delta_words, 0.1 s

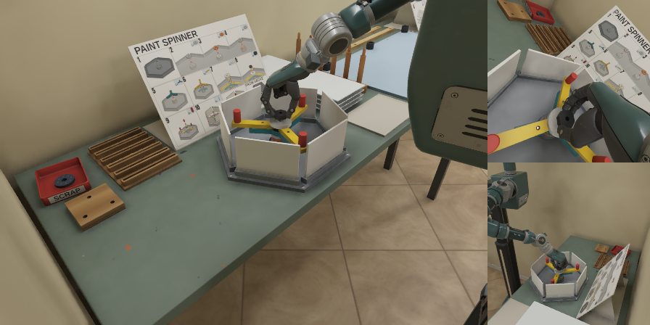R 76 424 773, -1 100 -2, -94 0 34, 26, tips 17 27 124, 24 67 125, 6 68 125, -10 43 56, -22 42 51. Base. Camera 529, -3 60 80, 100 5 0

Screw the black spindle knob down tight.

R left 1 up 2 away 3 tipaway 1 cw 16 close 15t499523492i498489497m500490496r500500500l501500500 B500500500
